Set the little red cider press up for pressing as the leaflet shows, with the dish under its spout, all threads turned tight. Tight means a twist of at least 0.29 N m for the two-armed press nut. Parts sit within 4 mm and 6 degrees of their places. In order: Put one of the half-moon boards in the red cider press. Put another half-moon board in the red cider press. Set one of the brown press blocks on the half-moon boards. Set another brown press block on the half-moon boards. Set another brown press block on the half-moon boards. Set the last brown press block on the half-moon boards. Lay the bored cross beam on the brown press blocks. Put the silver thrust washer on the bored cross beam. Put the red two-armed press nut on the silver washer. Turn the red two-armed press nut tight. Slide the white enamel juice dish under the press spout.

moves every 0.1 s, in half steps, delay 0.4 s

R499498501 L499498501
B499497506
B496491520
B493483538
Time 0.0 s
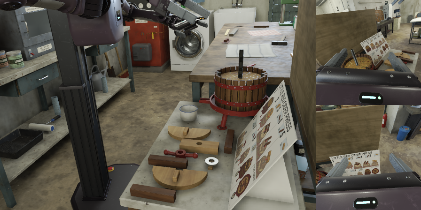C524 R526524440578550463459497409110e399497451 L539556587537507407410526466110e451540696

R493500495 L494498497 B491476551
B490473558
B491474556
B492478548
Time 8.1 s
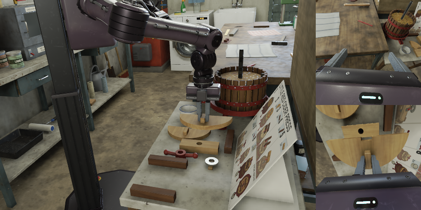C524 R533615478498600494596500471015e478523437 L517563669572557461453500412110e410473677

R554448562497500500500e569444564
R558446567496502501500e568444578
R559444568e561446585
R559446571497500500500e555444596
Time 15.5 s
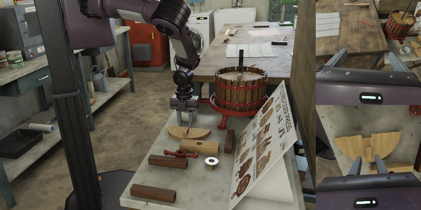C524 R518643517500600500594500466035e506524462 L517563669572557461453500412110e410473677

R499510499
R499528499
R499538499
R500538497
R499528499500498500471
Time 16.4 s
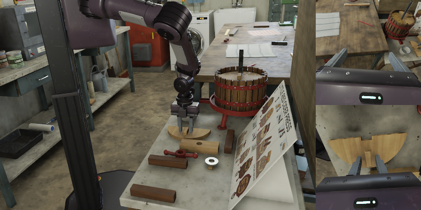C524 R518651517500600500594500467035e507528464 L517563669572557461453500412110e410473677

hold
hold
hold
hold
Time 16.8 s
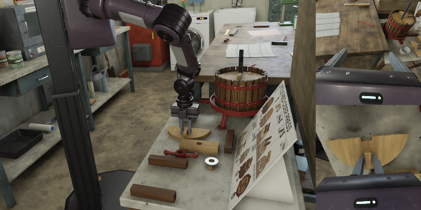C524 R518652517500600500594500467016e507529465 L517563669572557461453500412110e410473677

R499480499
R501458501500502500500
R509436510500514500500
R516424518500530500500
R519428521500542500500
R517438522500550500500
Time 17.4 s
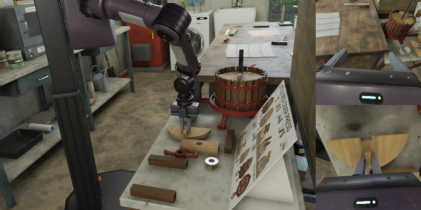C524 R518649517500600500594500467015e507529464 L517563669572557461453500412110e410473677

R517442522500554500500
R517442522500554500500
R517442522500554500500e511480512
R517442522500554500500
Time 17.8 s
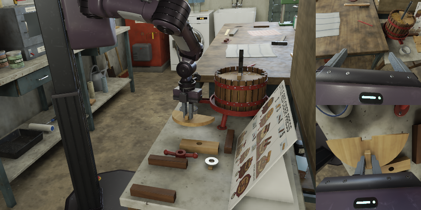C524 R522634521500600500583500445015e506523461 L517563669572557461453500412110e410473677

R515440522500554500500
R512440519500554500500
R509440519500554500500e509478513
R506438519501554499500e512460516
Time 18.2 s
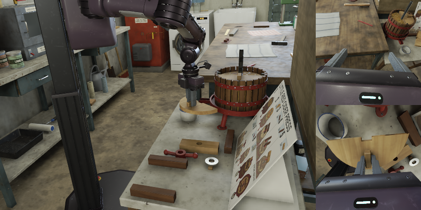C524 R526621526500600500554500416015e508520463 L517563669572557461453500412110e410473677

R506438519500554497500e510448517 Le503502503
R506438516500554500500e509444522
R505438517500554500500e506444519
R508438520500554500500e506442527
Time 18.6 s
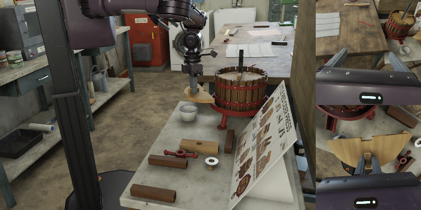C524 R529610530499600500520500402015e509515464 L517563669572557461453500412110e410473677

R511444527500548500500e507442534
R517452533500538500500e508446541
R520474534500522500500e509460546
R520496528500508500500e511482542
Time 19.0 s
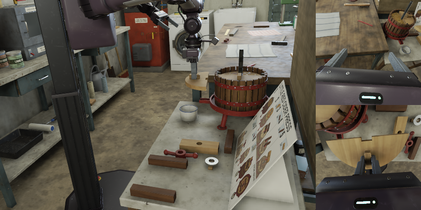C524 R531596535500600500479500402015e511503468 L517563669572557461453500412110e410473677

R512502516
R503500503
R497500497501500499500
R496498496
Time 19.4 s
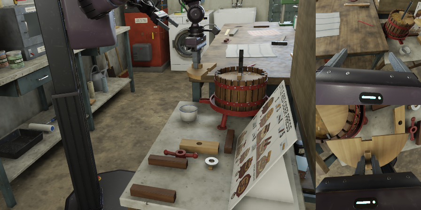C524 R535587542500600499452499412015e512492476 L517564669572557461453500412110e410473677

hold
B501501500
B505508500
B512521500
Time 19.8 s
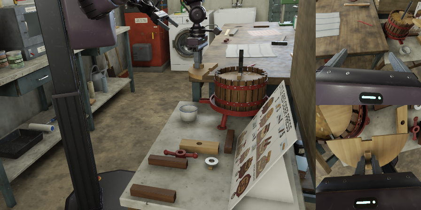C524 R536588544500600500452500413015e513492479 L517563669572557461453500412110e410473677

B519533500
B523540500
B522539500
B518531500
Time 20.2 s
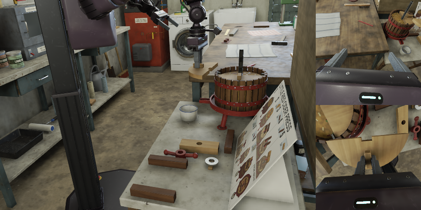C524 R537587545500600500452500412015e514492480 L518563671572558462453500412110e410473678

B510517500
hold
hold
hold
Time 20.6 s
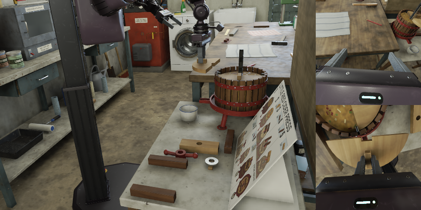C524 R542588564500600499452499412015e519492498 L524564689572558461453500412110e416474696

hold
hold
hold
hold
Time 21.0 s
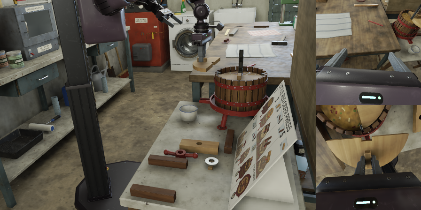C524 R543587567500600500452500412015e520492501 L525563692572557461453500412110e417472700

hold
hold
hold
R515498502500506500500
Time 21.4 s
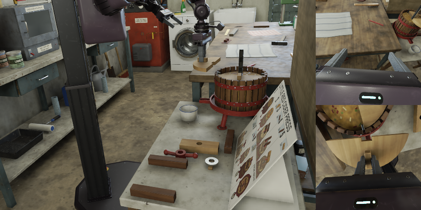C524 R544588568500600499452499412015e521492502 L525564693572557461453500412110e417473700

R535496506501514501500
R545496505501528501500
R547496504503540503500
R547496504503546503500
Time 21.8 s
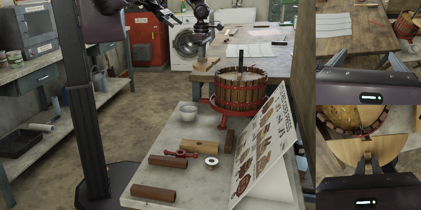C524 R544588567500600500451500413015e521492502 L525563692572557461453500412110e417473700

R548496505504550502500
R549496509504552502500
R547496514506552503500
R547496514507550502500
